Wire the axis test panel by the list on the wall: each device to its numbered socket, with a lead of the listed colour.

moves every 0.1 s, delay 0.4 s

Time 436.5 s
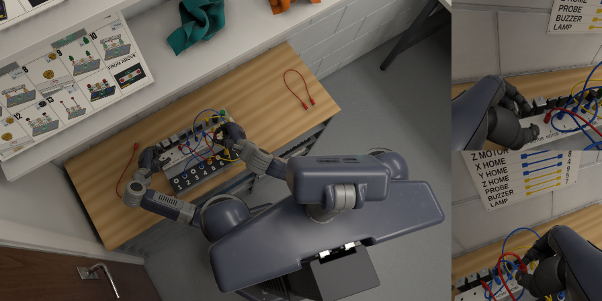C571 R491805367432573512518500598002t516535624i516558625m507545563r490543556l478542551e585814326 L442827357559573535549502413012t515472625i515434625m507457574r490460566l478461559e493816290

R501520497499518498500 L493473500500516499500e461485503
R501521498499518499500 L493471502500516499500e456484488
R500521498499518499500 L493472502499515499500e455481482
R499522498499518499500 L494471504500515499500e456476485
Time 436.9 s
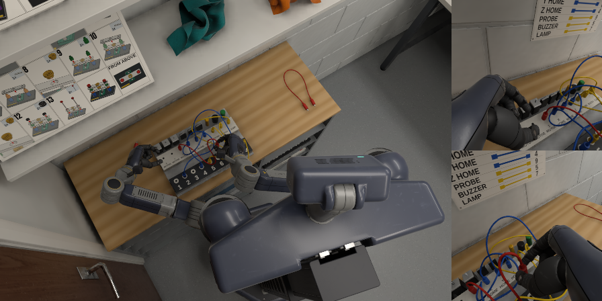C571 R492813362440575529544500590002t516535624i516558625m507545563r490543556l478542551e580813325 L437817353566572520527502404012t515472625i515434625m507457574r490460566l478461559e478812299

R500524498498518499500 L494469506500515498500e457470489
R500527498498518499500 L494467508500515498500e458464494
R500528498499517499500 L494465509500515499500e460460498
R501527499499512499500 L495464509500511500500e467461502
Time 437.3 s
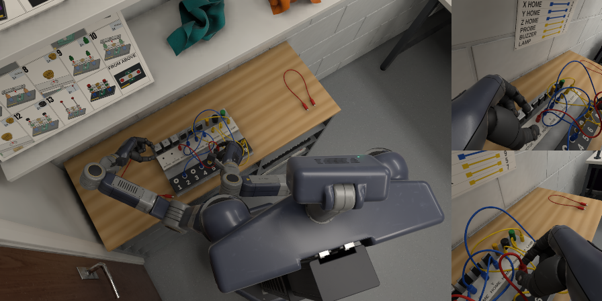C571 R492822362451576543566500575002t516535624i516558625m507545563r490543556l478542551e573811325 L433805354570571503503501400012t515472625i515434625m507457574r490460566l478461559e460805296

R501524499499507499500 L496467508500506500500e476467504
R501514499 L498479505500503500500e487480504
hold
hold
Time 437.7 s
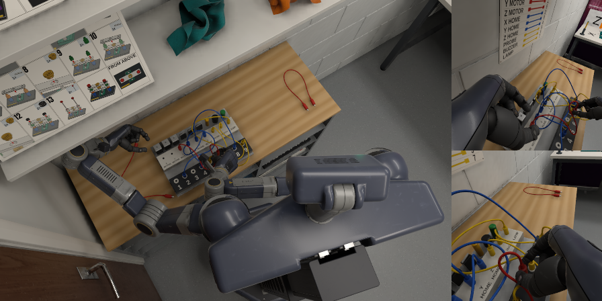C571 R492834362465577553584500555002t516535624i516558625m507545563r490543556l478542551e564807323 L430791357570570486481500402012t515472625i515434625m507457574r490460566l478461559e442790293

hold
hold
R501504499504500501500
R501507498508500501500
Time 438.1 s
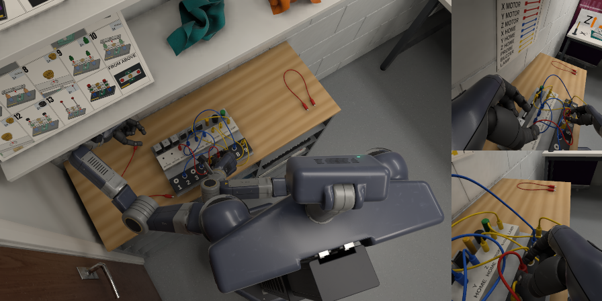C571 R492840362467578553586500552002t516535624i516558625m507545563r490543556l478542551e562806323 L429784359570570483476500403012t515472625i515434625m507457574r490460566l478461559e435781294

R501507498
R501506499502500500500
R502507499
R502507499
R502506499
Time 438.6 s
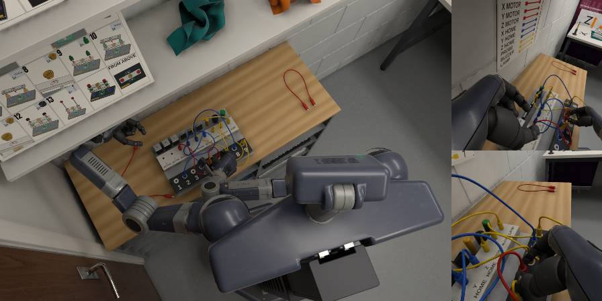C571 R492841362467575558586498552002t516535624i516558625m507545563r490543556l478542551e562806322 L429784359570570484477500403012t515472625i515434625m507457574r490460566l478461559e436781294

hold
hold
R502503500
hold
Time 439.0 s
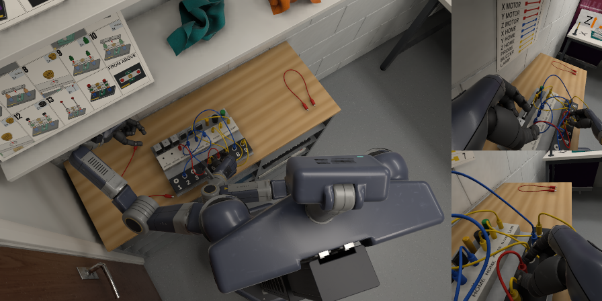C571 R492843362467573559586497551002t517535624i517558625m507545563r490543556l478542551e562806322 L429784359570570484477500403012t515472625i515434625m507457574r490460566l478461559e436781294

hold
hold
R502506499t500522492i504477490
R503510499t500523491i504475489
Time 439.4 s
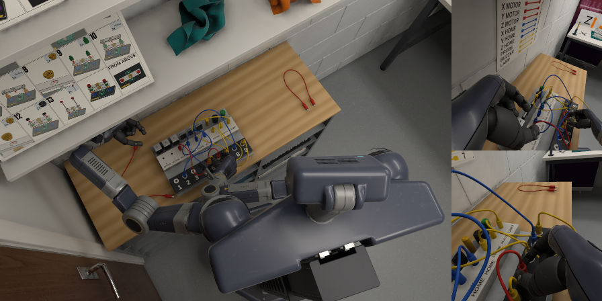C571 R493844362467573559586497551002t518535624i517558625m507545563r490543556l478542551e562806322 L429784359570570484477500403012t515472625i515434625m507457574r490460566l478461559e436781294

R503512499
R503512500
R502507500
Rt498524490
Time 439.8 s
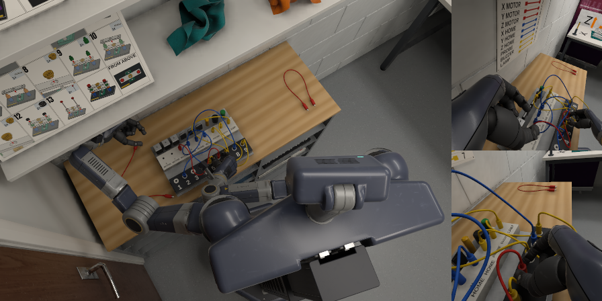C571 R493844362467573560586497551001t518535624i516558625m507545562r490543556l478542551e562806322 L429784359570570484477500403012t515472625i515434625m507457574r490460566l478461559e436781294

R501500500
R499496500
R499496500
Ri505474488
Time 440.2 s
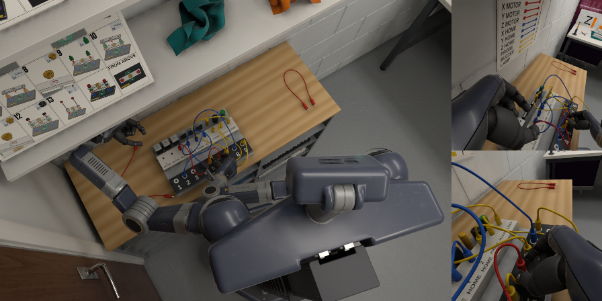C571 R493847362467573559586497552001t520535624i516557625m507545562r490543556l478542551e563807321 L429784359570570484477500403012t515472625i515434625m507457574r490460566l478461559e436781294

R501497499
hold
L502499499
R501498499
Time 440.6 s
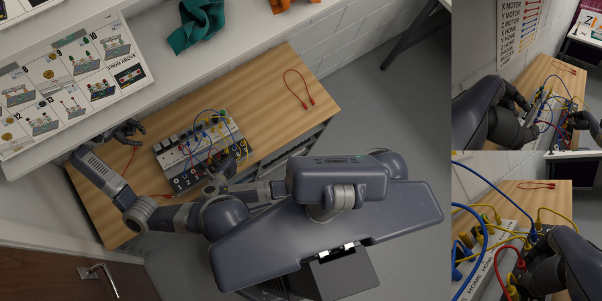C571 R493847362467574559586497552001t518535624i516558625m507545562r490543556l478542551e562806321 L429784359570570483477500403012t515472625i515434625m507457574r490460566l478461559e436781294

R502502499
R503506499
R504510499
R505512499
